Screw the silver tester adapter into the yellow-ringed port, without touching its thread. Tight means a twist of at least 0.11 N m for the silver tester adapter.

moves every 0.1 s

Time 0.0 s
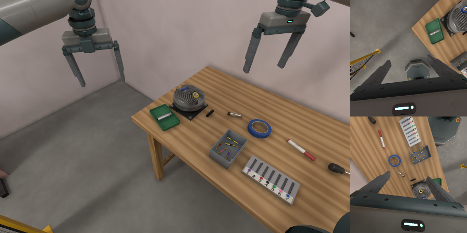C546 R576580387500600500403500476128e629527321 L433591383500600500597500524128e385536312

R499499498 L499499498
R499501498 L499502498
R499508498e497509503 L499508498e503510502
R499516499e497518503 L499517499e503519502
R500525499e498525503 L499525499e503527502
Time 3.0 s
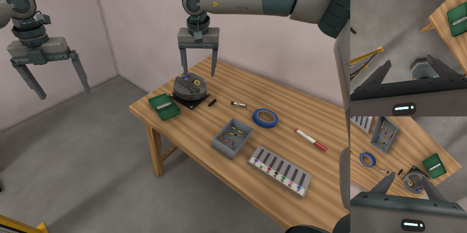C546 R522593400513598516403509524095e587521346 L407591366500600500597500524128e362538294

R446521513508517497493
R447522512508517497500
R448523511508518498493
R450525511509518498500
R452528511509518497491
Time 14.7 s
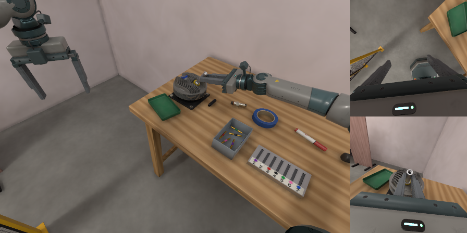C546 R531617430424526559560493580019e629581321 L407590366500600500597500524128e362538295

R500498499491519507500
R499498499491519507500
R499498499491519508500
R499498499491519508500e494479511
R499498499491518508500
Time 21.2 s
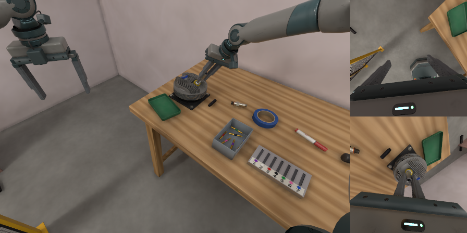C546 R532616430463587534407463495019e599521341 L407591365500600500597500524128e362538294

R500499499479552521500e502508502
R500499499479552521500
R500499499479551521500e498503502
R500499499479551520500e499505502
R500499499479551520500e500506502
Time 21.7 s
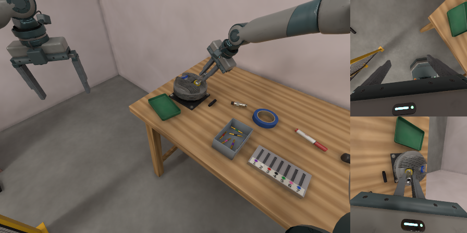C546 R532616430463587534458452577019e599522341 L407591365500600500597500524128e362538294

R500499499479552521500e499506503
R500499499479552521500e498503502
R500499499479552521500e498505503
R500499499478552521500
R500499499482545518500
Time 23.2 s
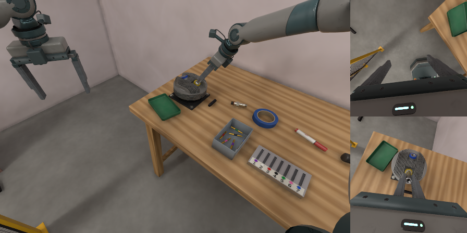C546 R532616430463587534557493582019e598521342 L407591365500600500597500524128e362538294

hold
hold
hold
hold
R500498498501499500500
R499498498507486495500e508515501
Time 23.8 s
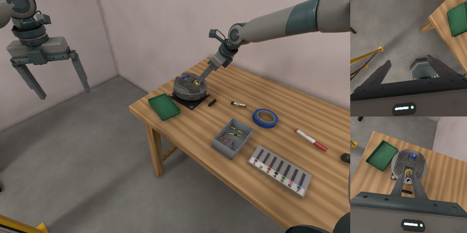C546 R532616430463587534557492582029e598521342 L407591365500600500597500524128e362537294

R499499498515467487500e518533501
R500500498521452481500e523546501
R502499499524446479500
R503499500524445478500
R501498499524445478500
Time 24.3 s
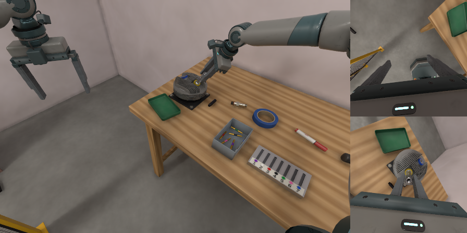C546 R531616430463586534498462593029e606534341 L407591365500600500597500524128e362537294

R499498499524444478500
R499499498524444478500e500511502
R499499499524444478500
R500499499524444478500
R500499499524444478500e498507502
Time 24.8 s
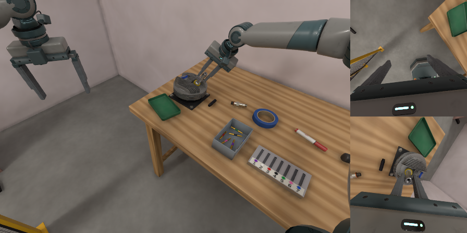C546 R531616430463586534421451536029e608539341 L407591365500600500597500524128e362538294

R500499498524444478500
R500498499525445478500
R500499498525445477500
R500499499525444477500e497506503
R499499498524444477500
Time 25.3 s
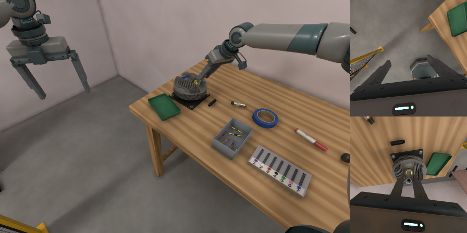C546 R532616430463586535417486446029e609542340 L407591365500600500597500524128e362537294

R499498499524444478500
R499499499524444478500e498508502
R500499499524444478500
R500499499524444478500e497505502
R500498499524445478500
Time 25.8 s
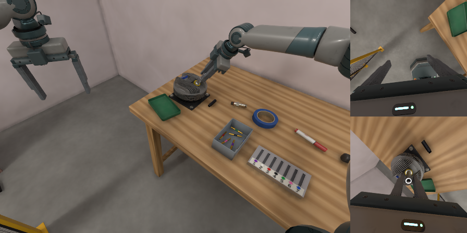C546 R531617430463586534501537407029e610544340 L407591365500600500597500524128e362538294

R500499498525445477500
R499499498525444477500e497504502
R500499498524444478500
R500498499524444478500
R500499499524445478500e497504502
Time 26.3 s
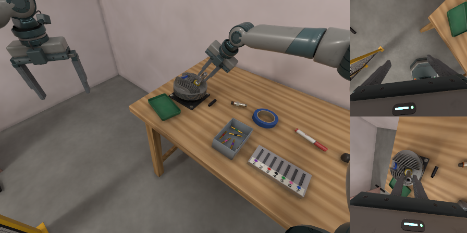C546 R532616430463586534579549463029e610546340 L407591365500600500597500524128e362537294

R500499499519458483500
R499498499510477491500
hold
R500498499501498499471
hold
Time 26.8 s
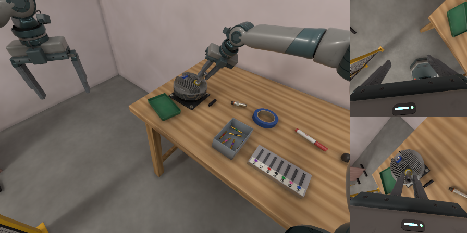C546 R531616430463586534592539503029e610546340 L407590365500600500597500524128e362537294

R500499498500500500500
hold
hold
R500499498494513505500
R500499499486531513500
R500499499480546519500e496498502
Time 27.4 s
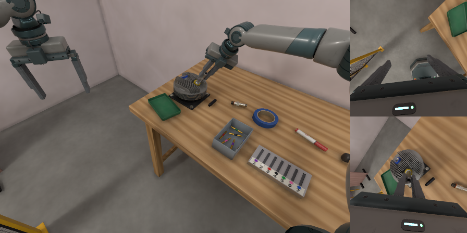C546 R532616430463586534591542493019e610546340 L407590365500600500597500524128e362537294

R500499499478552521500
R500499499477553522500
R500499499477553522500
R500499499478553522500e497498502
R500499499478553522500
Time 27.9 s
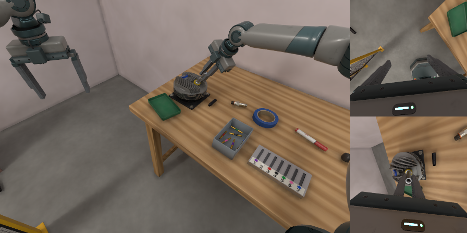C546 R532616430464587534530546416019e610544341 L407590365500600500597500524128e362537294

R500499499478554522500
R500499499478554522500e497496501
R500499499478554522500
R500499499478554522500
R500499499478554522500
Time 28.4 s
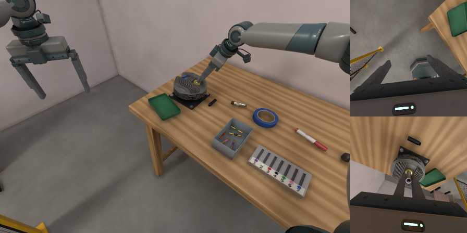C546 R532616430464587534452514414019e609542341 L407590365500600500597500524128e362537294

R500499499478554522500e497495501
R500499499479554522500
R500499499479554522500
R500499499478554521500
R500499499478554521500e495494502
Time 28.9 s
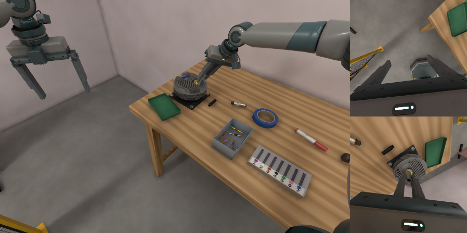C546 R531616430463587534407464491019e608540341 L407590365500600500597500524128e362537294

R500499499478554521500
R500499499478554521500
R500499499478554521500e495495502
R500499499478554521500
R500499499478554521500e494493502
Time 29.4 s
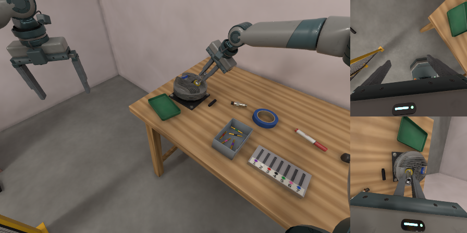C546 R531616430463587534451451572019e607537341 L407591365500600500597500524128e362538294

R500499499478554521500
R500499499478554521500e493491502
R500499499478554522500
R500499499478554521500
R500499499478553521500e492490502
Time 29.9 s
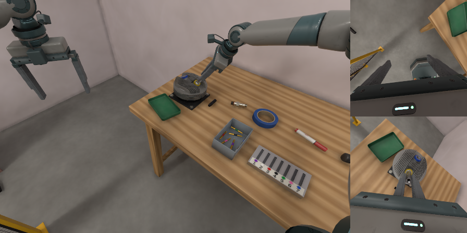C546 R531616430463587534529476593019e606533341 L407591365500600500597500524128e362538294

R500499499484540516500
R500499499491522509500
hold
R500499499500502501500
hold
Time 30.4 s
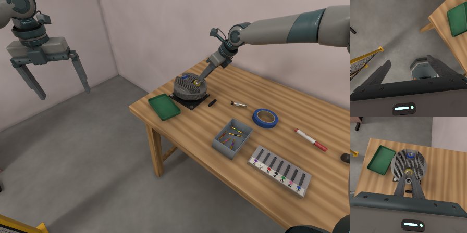C546 R531616430463587534568501573019e604530341 L407591365500600500597500524128e362538294

hold
R500499499501500500510
hold
hold
R500498498506487495500
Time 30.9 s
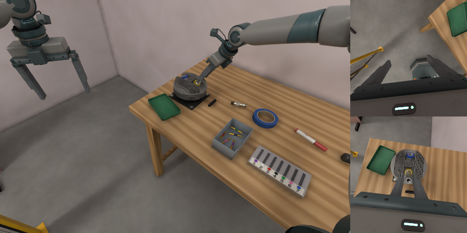C546 R531617430463587534568500573029e604530341 L407591365500600500597500524128e362538294

R500498498514468488500
R500499498520453482500e501511502
R500499499523447479500
R499499499524446478500
R499499499524445478500
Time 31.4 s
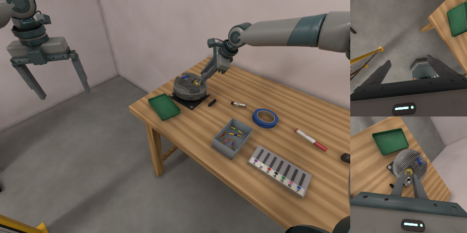C546 R531616430463586535497462592029e606534341 L407591365500600500597500524128e362538294

R500499499524445478500e500511502
R500499498523445478500
R500498498523446478500
R500499498523446478500e499509502
R500499499524445478500
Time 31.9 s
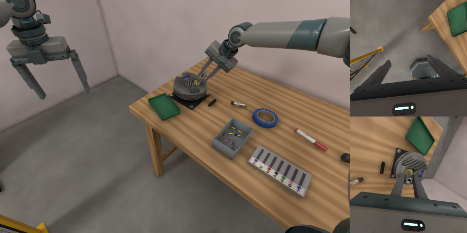C546 R532616430464587534421452537029e608538341 L407590365500600500597500524128e362537294

R499498499524445478500
R499499499524445478500e498507502
R500499499523445478500
R500499499523445478500
R500499499523446478500e498508502
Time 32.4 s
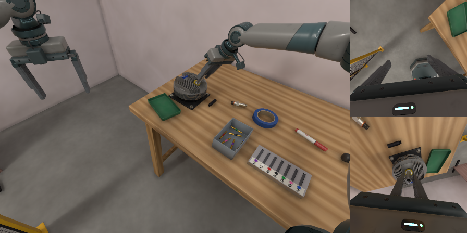C546 R531616430463586534412480456029e609541341 L407591365500600500597500524128e362537294

R500499498524446479500
R500498499524445479500e499505501
R500499498524445478500
R499499499524445478500
R499499499524446478500
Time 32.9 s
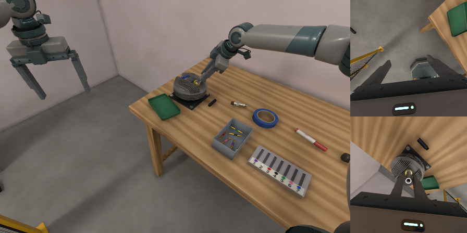C546 R531616430463586535478528407029e609543341 L407591365500600500597500524128e362537294

R500499499524446478500e497506503
R500498499524445478500
R500499498524445478500
R500499498523445478500e497503501
R500499499524446478500
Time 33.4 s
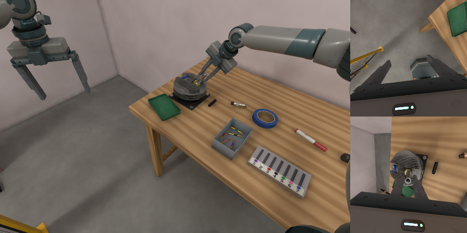C546 R532616430463586534570550449029e610545341 L407591365500600500597500524128e362537294

R499498499524446478500
R499498499523446479500
R500499498517459484500e496502503
R500499499510477491500
hold
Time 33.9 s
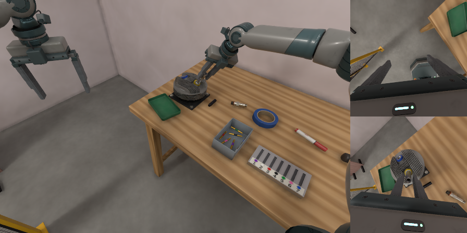C546 R531617430463586534593534514029e610546341 L407591365500600500597500524128e362538294

R499499499501498499471
hold
R500498499
hold
R500498499500501501500
R500498499494514506500
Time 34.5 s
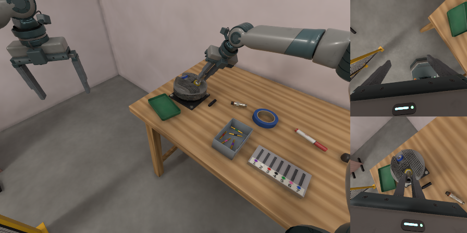C546 R531617430463586534593534514019e610546341 L407591365500600500597500524128e362538294

R500498499487531513500
R500498499481545518500
R500498499478551521500e496497502
R500498499477553522500
R500498499477554522500
